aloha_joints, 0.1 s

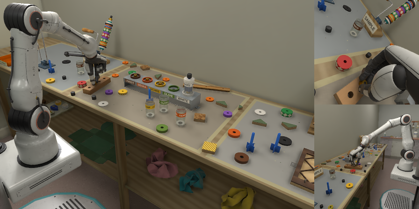R joints -26 8 116 22 27 -49, 547 303 854, 0 0 -100, 72 70 0, 8, tips 21 50 177, 34 78 178, 9 82 178, -14 59 81, -31 59 73. Torso joints 375. Base. Camera -229 -932 1518, 63 59 -50, 69 -73 1
[-0.447, 0.133, 2.027, 0.385, 0.469, -0.849, 0.06, 0.021, 0.050, 0.177, 0.034, 0.078, 0.178, 0.009, 0.082, 0.178, -0.014, 0.059, 0.081, -0.031, 0.059, 0.073, 0.375, 0.000, 0.000, 0.000]

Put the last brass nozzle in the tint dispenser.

[-0.447, 0.134, 2.027, 0.387, 0.469, -0.850, 0.00, 0.023, 0.061, 0.174, 0.033, 0.074, 0.177, 0.009, 0.076, 0.176, -0.015, 0.060, 0.079, -0.031, 0.059, 0.072, 0.375, 0.000, 0.000, 0.000]
